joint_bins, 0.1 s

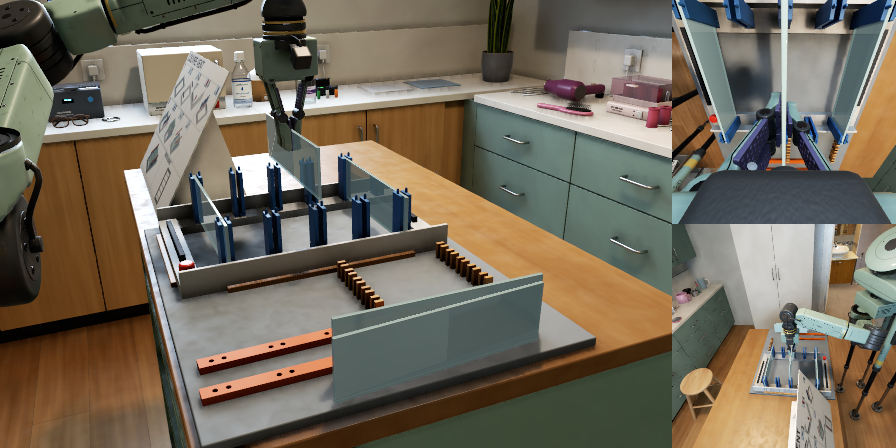R joints -66 115 75 92 64 103 78, 701 126 182, 0 0 -100, 94 -33 0, 4. Torso joints 619. Base. Camera 149 -623 405, 60 71 -37, 75 -66 -3

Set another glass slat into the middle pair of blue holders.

128 127 129 129 129 127 127 0 128 128 128 128
